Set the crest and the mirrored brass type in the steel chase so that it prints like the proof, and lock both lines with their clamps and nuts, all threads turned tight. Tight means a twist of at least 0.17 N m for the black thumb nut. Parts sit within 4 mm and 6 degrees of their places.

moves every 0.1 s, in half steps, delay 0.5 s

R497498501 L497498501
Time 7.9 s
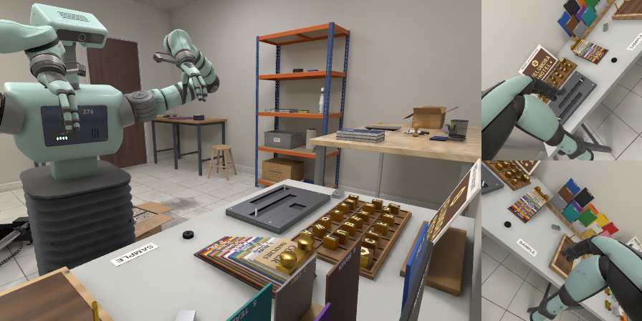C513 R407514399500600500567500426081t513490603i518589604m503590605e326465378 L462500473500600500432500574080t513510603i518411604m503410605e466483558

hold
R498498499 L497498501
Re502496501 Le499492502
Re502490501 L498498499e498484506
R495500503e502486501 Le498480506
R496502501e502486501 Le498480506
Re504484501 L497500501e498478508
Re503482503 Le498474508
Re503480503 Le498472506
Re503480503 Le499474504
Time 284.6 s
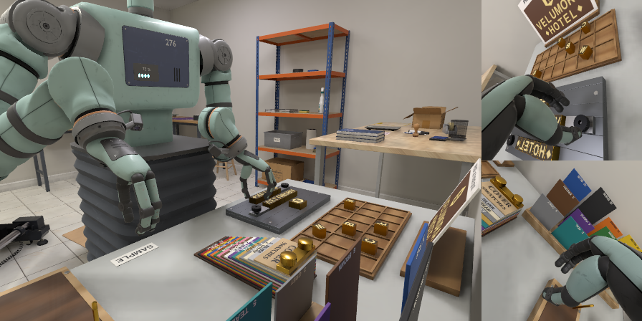C513 R465541337500600500576500435034t512516604i518562605m504562605e381530358 L510560412500600500400500499033t513484605i520438605m505438605e485543481

L501516503498490499500
L499514502
L499506502500500500500
L499500502
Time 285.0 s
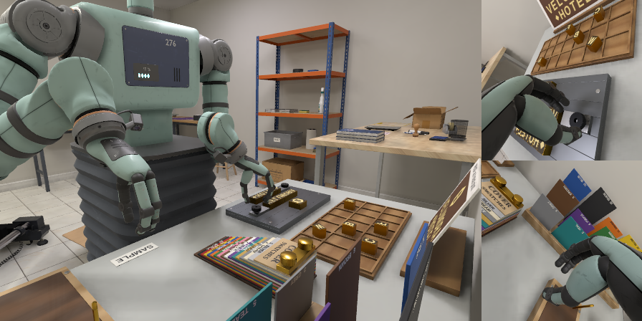C513 R465541337500600500576500435034t512516604i518562605m504562605e381530358 L510563412500600501402500480033t513484605i520438605m505438605e479543478

hold
hold
Lt500497500i500503500m500503500
L501498503t500491500i500505500m500506500
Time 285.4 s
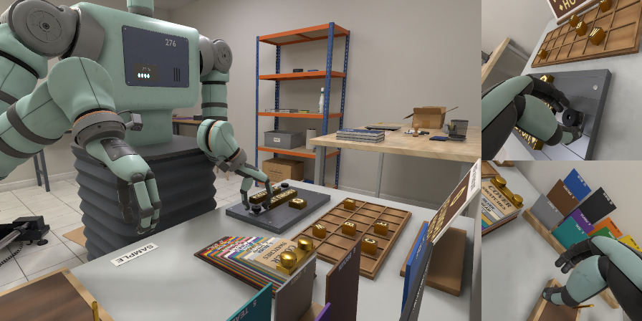C513 R465541337500600500576500435034t512516604i518562605m504562605e381530358 L510567412500600500403500475033t513484605i520438605m505438605e479543478

Lt500495500i500505500
L499498502500506500500t500495500i500505500m500506500
L499498502500536500500t499500500i500505500m500505500
L499498502498570499500t500494499i500503500m500503499e617492562
L501498503498588499500t501485496i499506498m500506497
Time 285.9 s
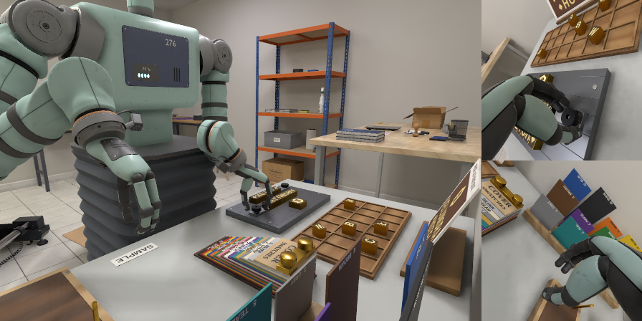C513 R465541337500600500576500435034t512516604i518562605m504562605e381530358 L510567412500600500403500476028t513481605i520440605m505441606e479543478

L501498504499594502500t502477492i499509497m499510495e669444557
L501498504501594503500t501477491i499509496m499510495
L501496503501594503500t501476491i499511496m499512495e649400532
L501496503502594501500t500477491
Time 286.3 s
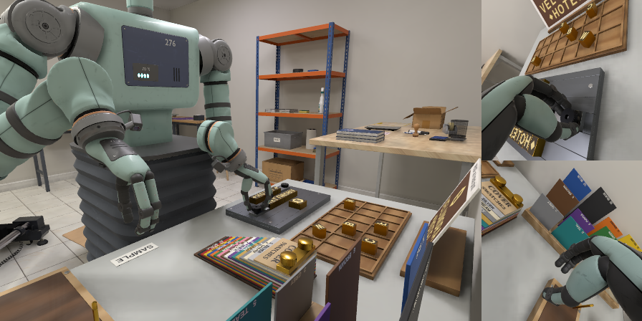C513 R465541337501600500576500435034t512516604i518562605m504562605e381530358 L510567412501600500400501503020t513478605i520446606m505445606e492542485

L503496503500594500500
L501496503499596502500t499477491i498510497
L501496503499596502500e576392492
L501496503501596503500
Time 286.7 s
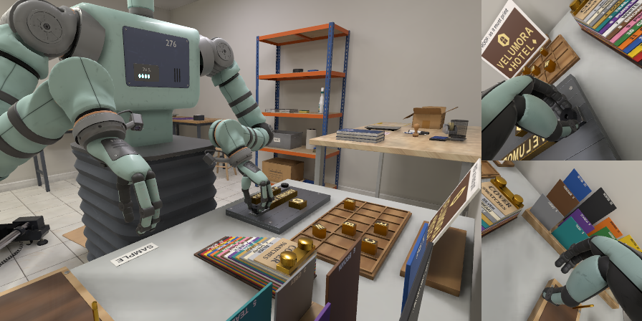C513 R465541337501600500576500435034t512516604i518562605m504562605e381530358 L510567412500600500427500568015t515475604i520447605m504446605e526526495

L499498502501596503500
L497496501499592502500
L496496501499588504500
L492498498499572504500
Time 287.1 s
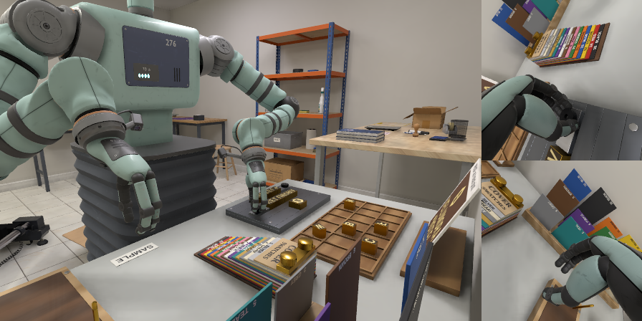C513 R465541337500600500576500435034t512516604i518562605m504562605e381530358 L510567412501600500490500600015t514475604i520447605m504446605e545504497

L502496494501554498500t501478492i499506498m501512495e455348289
L506494495501546496500t501478492m501510496
L505494497501548496500e434440377
L501496498501562498500t498481493m500510496e451474424
